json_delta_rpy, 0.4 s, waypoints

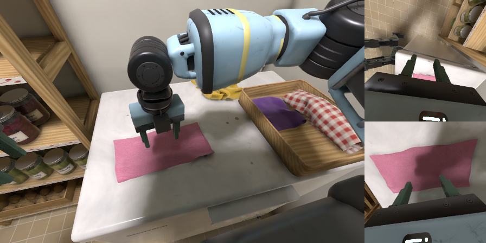R 454 -29 62, 0 2 -100, 10 -99 -2, 70. L 418 258 131, 0 1 -100, 100 0 0, 44. Base. Camera 212 -21 390, 65 -18 -74, -26 -96 0

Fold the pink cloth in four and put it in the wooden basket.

{"right": {"position": {"x": 2.0, "y": 3.9, "z": -3.2}, "rotation": {"roll": -0.1, "pitch": 0.1, "yaw": -2.5}}, "left": {"position": {"x": 1.0, "y": 3.9, "z": 0.4}, "rotation": {"roll": 0.2, "pitch": -0.1, "yaw": 0.0}}, "base": {"forward": 0.0, "left": -0.2, "turn_left": 0.0}}
